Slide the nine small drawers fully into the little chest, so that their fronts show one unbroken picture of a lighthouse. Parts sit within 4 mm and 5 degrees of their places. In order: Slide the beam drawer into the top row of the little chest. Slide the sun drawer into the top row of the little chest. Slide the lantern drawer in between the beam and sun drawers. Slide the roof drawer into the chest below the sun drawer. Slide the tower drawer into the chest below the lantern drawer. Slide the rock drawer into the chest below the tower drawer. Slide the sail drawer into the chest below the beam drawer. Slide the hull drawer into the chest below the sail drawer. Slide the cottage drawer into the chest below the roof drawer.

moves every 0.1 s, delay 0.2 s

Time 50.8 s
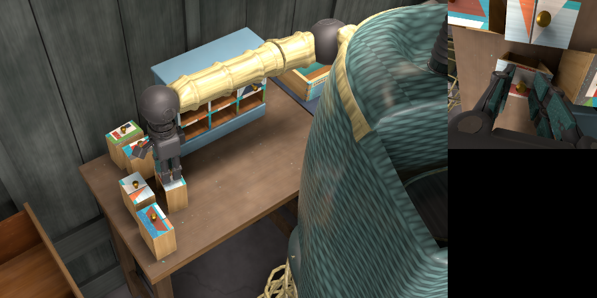C549 R464744441500600500456500590033e567691504

hold
hold
hold
hold
R500500499500500500511
hold
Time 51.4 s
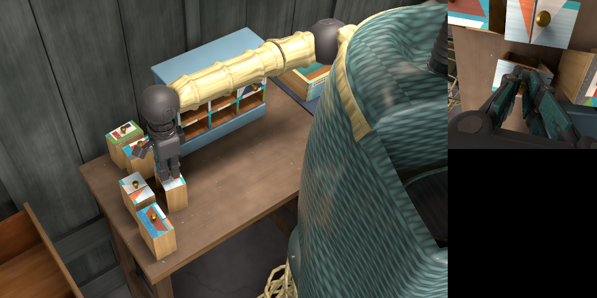C549 R464744441500600500456500590013e567691504

hold
hold
R501501501
R502503501
R502503501500500500476
hold
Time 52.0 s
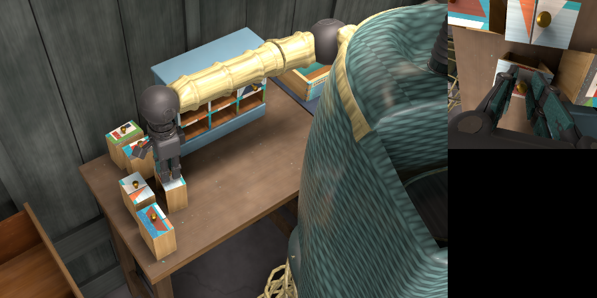C549 R465745441500600500456500590024e567691504

hold
hold
hold
hold
hold
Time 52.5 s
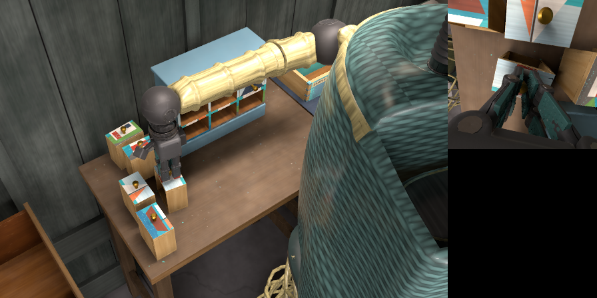C549 R465745441500600500456500590010e567691504

hold
R502492500501501501500e501500501
R504484501502503502500
R514482504506509507500
R525484508510516513500
R533489510511519517500e537504517
R536493512511520519500e541510514
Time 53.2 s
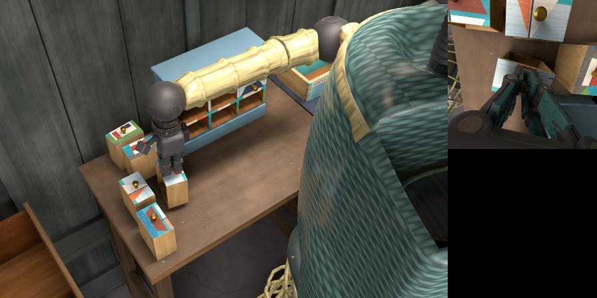C549 R468740442495600505462494592010e570690507

R537498513510519520500e543512512
R538500514510519521500e546514511
R539503516509518522500e549519507
R539504517508517523500e552521503
R538506517507516523500
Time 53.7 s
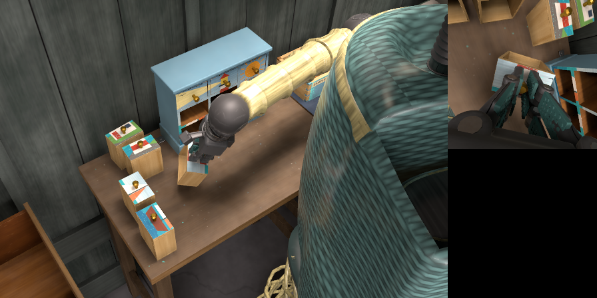C549 R487737449466589531504469595010e593695514

R535506517507515524500
R531505517508513525500
R529504518508512525500
R525502518508512525500
R521501518509512526500
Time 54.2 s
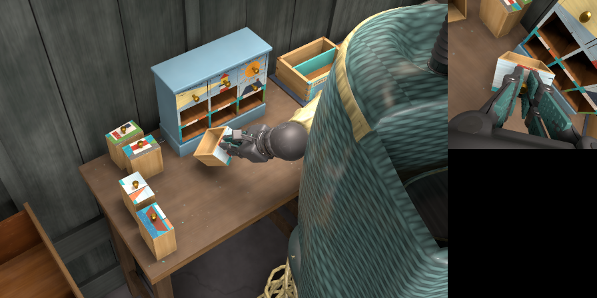C549 R508739459442559556549470582010e627708513

R517500518509511527500
R514499518510510526500
R510498516509510523500
R506498514508509520500
R503499510506507515500
